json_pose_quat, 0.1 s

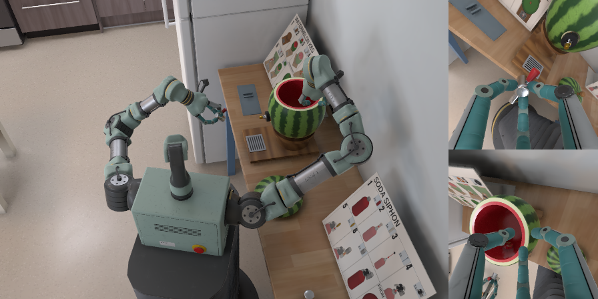R 501 -380 1119, 39 -6 -92, -92 -3 -39, 33, tips 0 -25 146, 21 12 146, -21 12 146. L 515 -13 967, 23 -64 -73, -8 -76 64, 19, tips 0 17 145, 17 -9 145, -14 -8 145. Base. Camera -753 -299 2286, 63 13 -76, 17 -98 -3
{"right": {"position": [0.501, -0.380, 1.119], "rotation": [0.120, -0.699, 0.685, -0.165], "gripper": 0.033, "thumb": [0.000, -0.025, 0.146], "index": [0.021, 0.012, 0.146], "middle": [-0.021, 0.012, 0.146]}, "left": {"position": [0.515, -0.013, 0.967], "rotation": [0.344, 0.931, 0.001, 0.125], "gripper": 0.019, "thumb": [0.000, 0.017, 0.145], "index": [0.017, -0.009, 0.145], "middle": [-0.014, -0.008, 0.145]}, "base": [0.000, 0.000, 0.000]}

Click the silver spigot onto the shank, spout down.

{"right": {"position": [0.567, -0.415, 1.126], "rotation": [0.115, -0.831, 0.502, -0.211], "thumb": [0.000, -0.024, 0.146], "middle": [-0.022, 0.012, 0.146]}, "left": {"position": [0.506, -0.040, 0.968], "rotation": [0.466, 0.865, -0.028, 0.183], "gripper": 0.004, "thumb": [0.001, -0.004, 0.133], "index": [-0.013, 0.010, 0.122], "middle": [0.011, 0.004, 0.128]}}
